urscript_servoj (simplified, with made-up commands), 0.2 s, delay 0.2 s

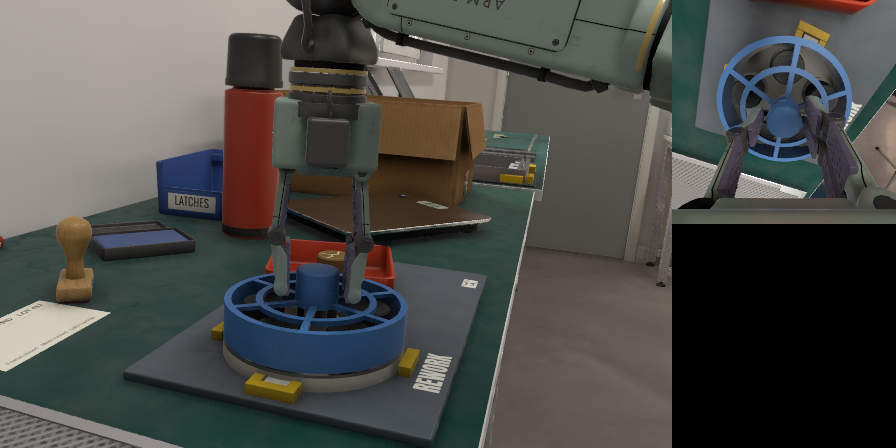R joints -96 112 78 91 68 101 55, 578 372 78, 0 0 -100, -81 -59 0, 47. Torso joints 518. Camera 285 819 247, 51 -83 -23, -84 -54 6
servoj([-1.6711, 1.9508, 1.3671, 1.5811, 1.1833, 1.7562, 0.9527])
rq_move(156)
set_torso([0.518])

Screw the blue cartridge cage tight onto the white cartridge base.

servoj([-1.6691, 1.9450, 1.3614, 1.5795, 1.1870, 1.7641, 0.1001])
